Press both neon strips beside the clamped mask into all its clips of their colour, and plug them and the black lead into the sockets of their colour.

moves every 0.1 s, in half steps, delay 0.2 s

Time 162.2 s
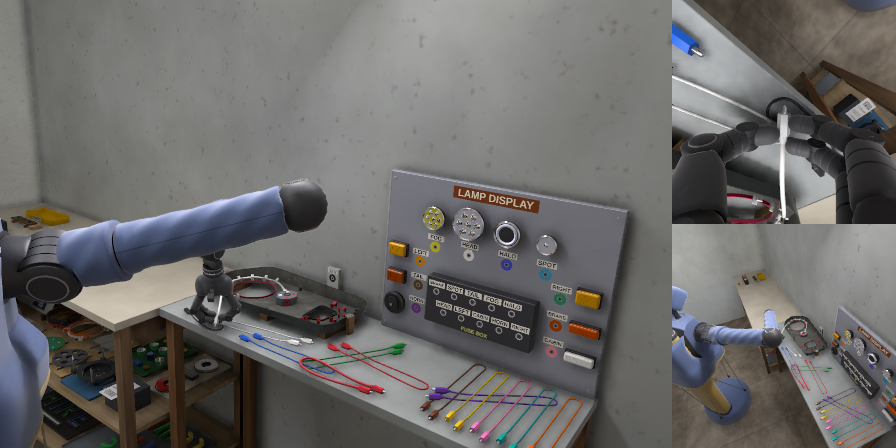C516 R421700675499597525400500499007t500484659i515514660m485513660e487580577

R498478504t500504498
R498482502
R498490500
hold
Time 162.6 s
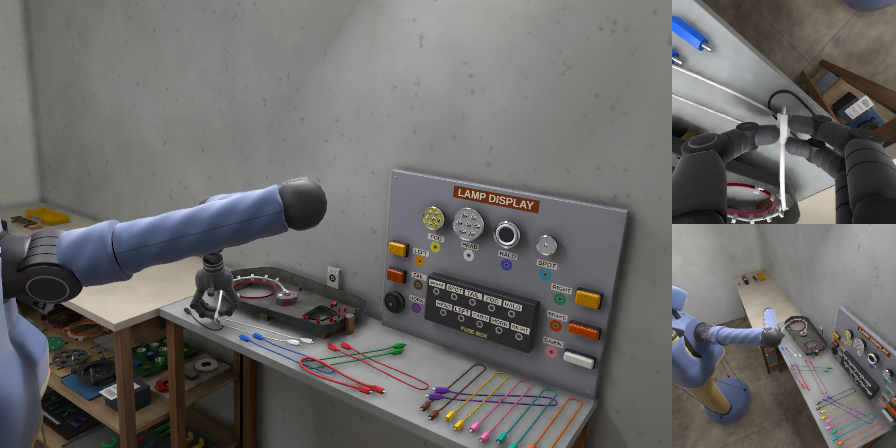C516 R421696676499597525400500499006t500484659i515513660m485512660e487579577

hold
Rt500503499
Rt500502499i500499499m500499499
Rt500501500i500500499m500501500
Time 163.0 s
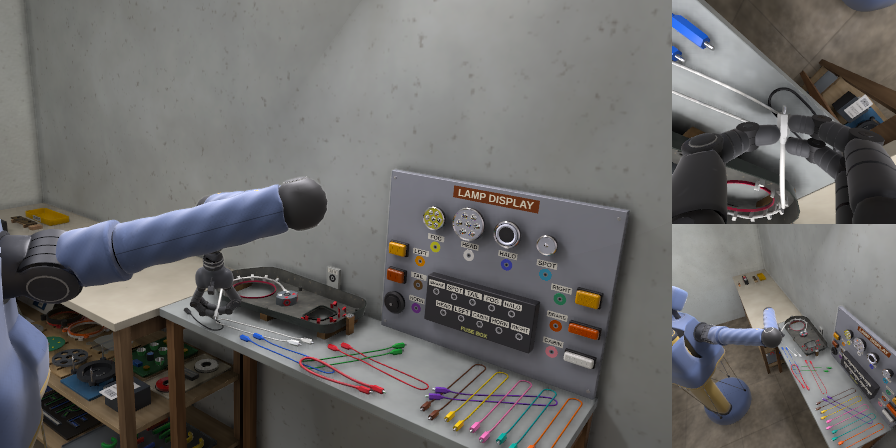C516 R421695676499597525400500499006t500484659i515514660m485512660e487579577

Rt500500499i500501500m500502500
Rt500500499
Rt500500499m500501499
Rt500500501
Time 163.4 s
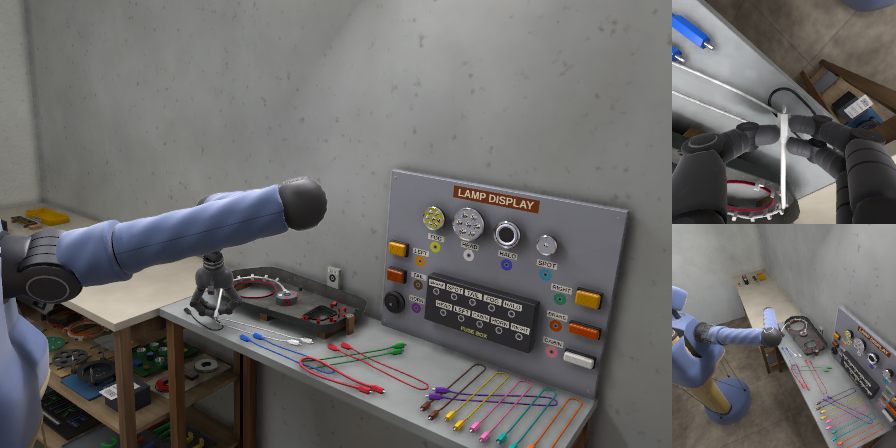C516 R421695676499597525400500499007t500484658i515514660m485514661e487579577

Rt500500501
hold
hold
Rt500505500i500495500m500495501
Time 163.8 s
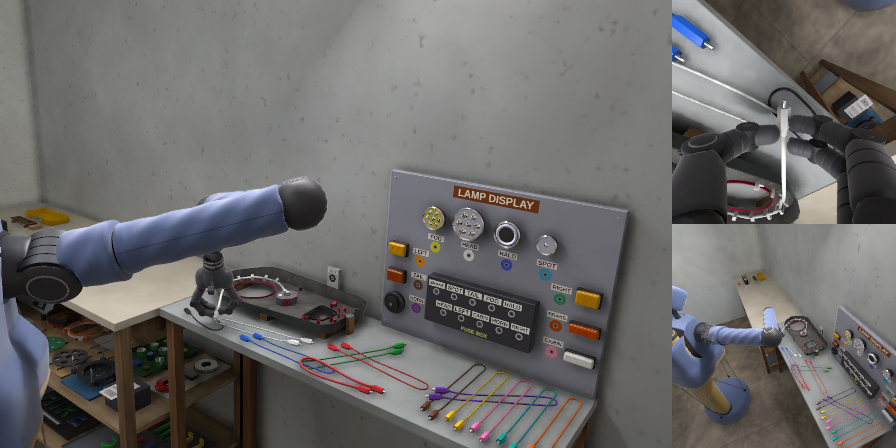C516 R421695676499597525400500499008t500484659i515514660m485514660e487579577

hold
Rt500500499i500500499m500495500
Ri500500499m500494500
Rm500494499
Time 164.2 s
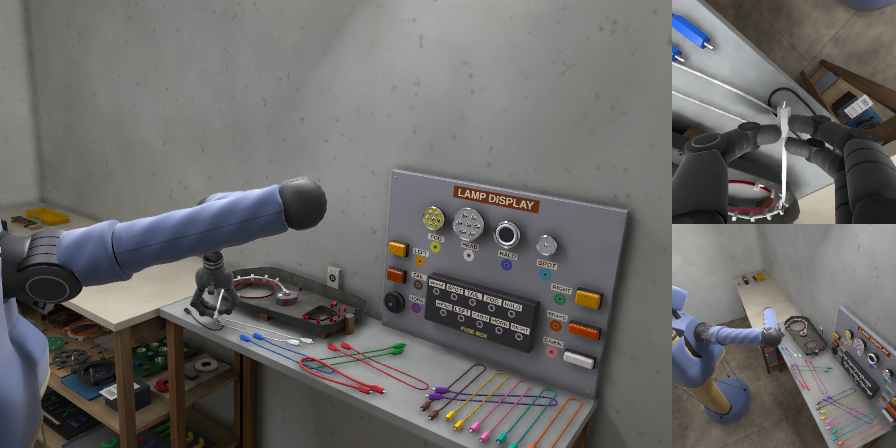C516 R421695676499597525400500499004t500485660i515513662m485511661e487579577

Rm500494499
Rt500502499i500498499m500498499
Rt500510495i500493496m500494496
R498496498t500516490i500487493m500490492
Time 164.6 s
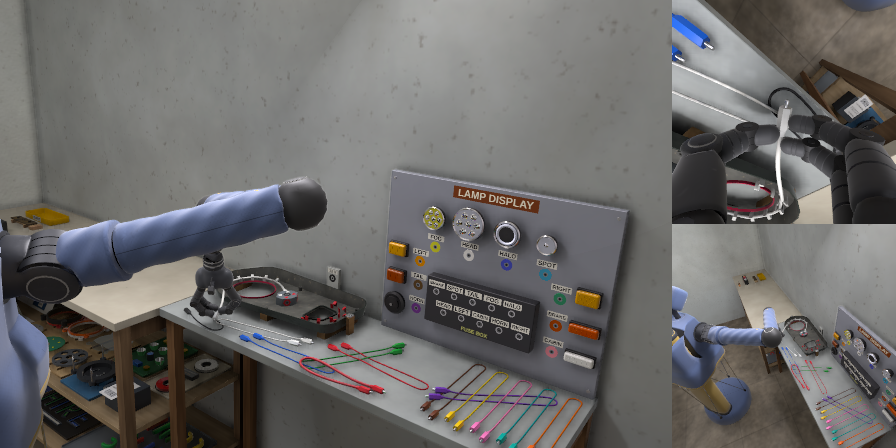C516 R421695677499597525400500499004t500483659i515514660m485506661e487579577

Rt500520487i500484491m500486490
Rm500486491
hold
hold
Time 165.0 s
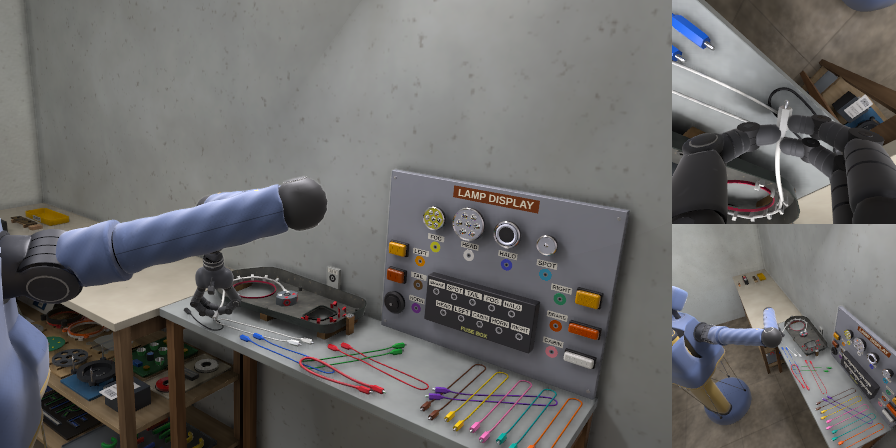C516 R421695676499597525400500499002t500485659i515513659m485506660e487579577

Rt500520487m500485491
hold
hold
hold
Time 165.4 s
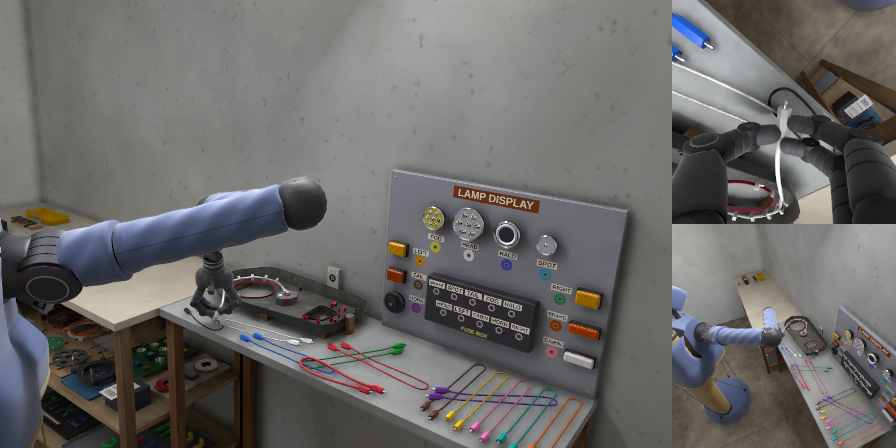C516 R421695676499597525400500499002t500485660i515513659m485506661e487579577

hold
hold
hold
hold
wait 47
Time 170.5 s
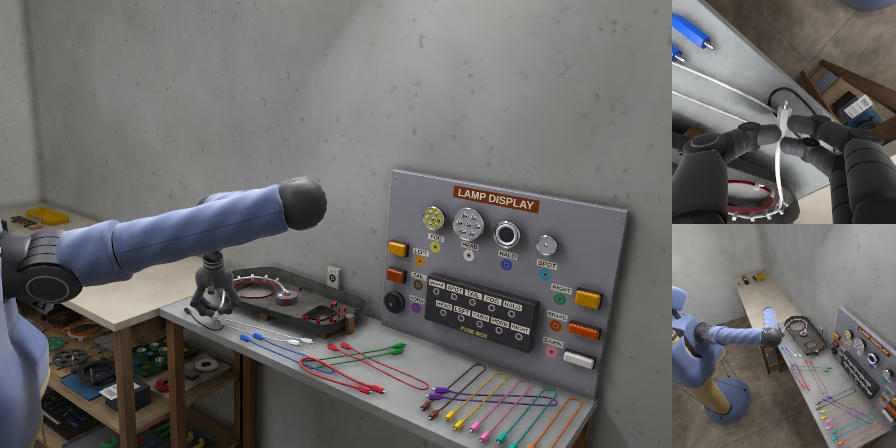C516 R421695676499597525400500499001t500485660i515513659m485506661e487579577

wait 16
Rt500520486i500484492m500484490
hold
hold
hold
hold
hold
hold
hold
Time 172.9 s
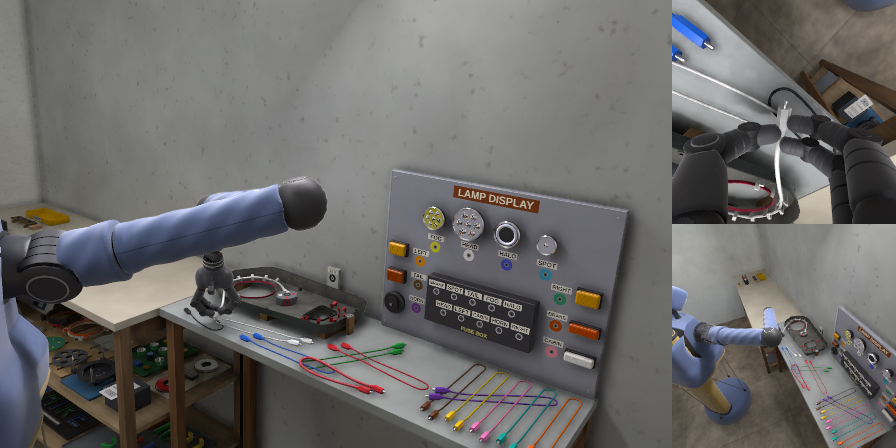C516 R421695677499597525400500499001t500485660i515512660m485506661e487579577

hold
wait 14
Rt500519486i500485492m500486490
Rt500512491i500491495m500494494
Rt500503497i500499499m500505498
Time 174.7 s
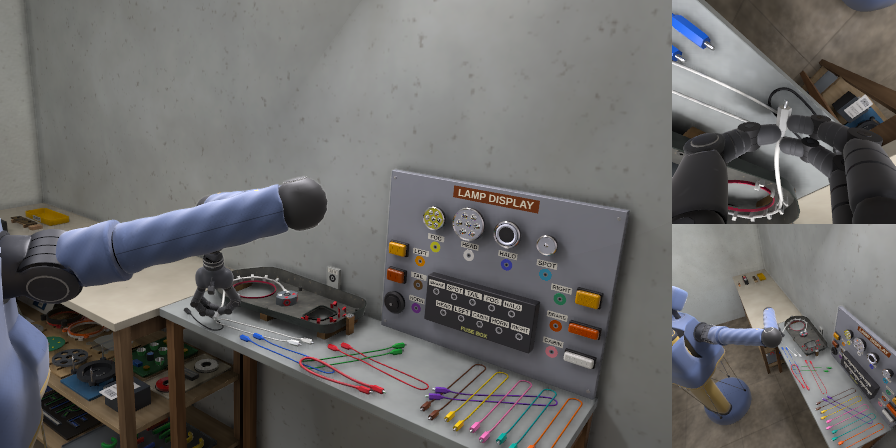C516 R421695677499597525400500499001t500485660i515512660m485505661e487579577

Rt500499498i500503500m500509499
Rt500498498m500509499
Rm500508501
Rm500503500
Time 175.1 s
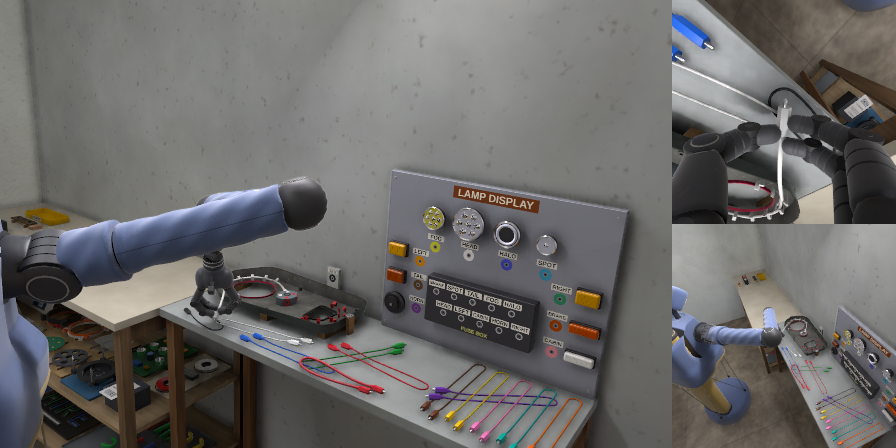C516 R421695676499597525400500499004t500485659i515513660m485510659e487579577

hold
R498498496m500499500
R499498492
R497498490
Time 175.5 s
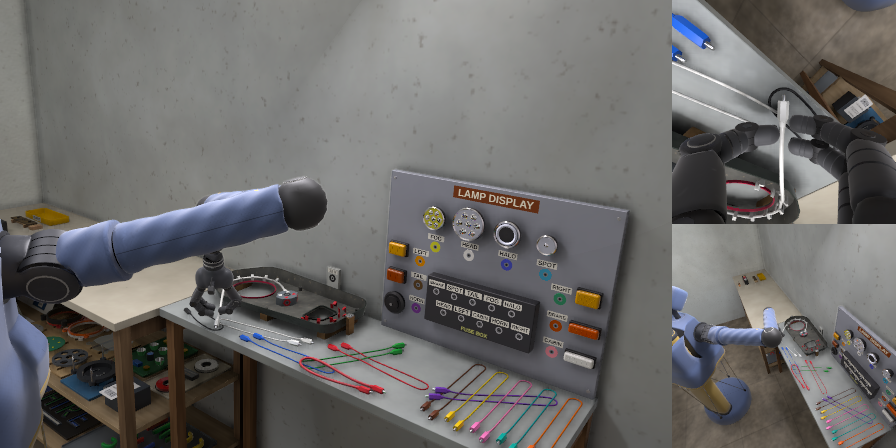C516 R421695676499597525400500499010t500483658i515515660m485516660e487579577

R497498490
R499498492
R498498494
hold
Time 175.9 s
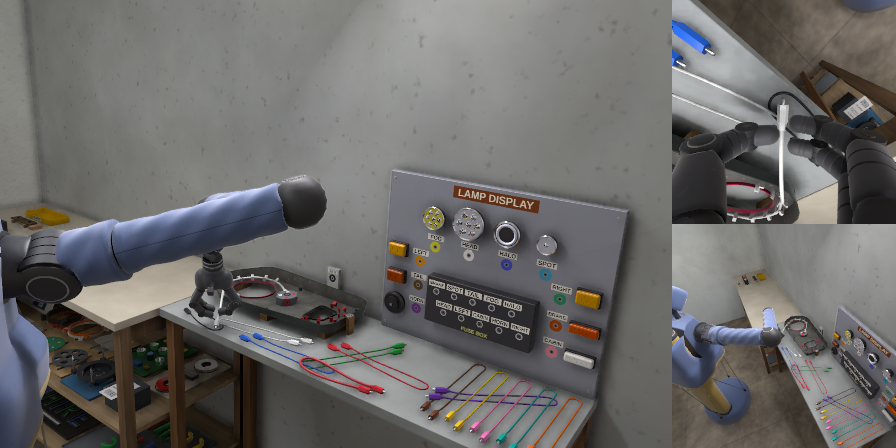C516 R421695675500597525400500499010t500483658i515515660m485515660e486577576

hold
Rt500496500i500504500m500504500
Rt500493500i500507500m500507500
hold
hold
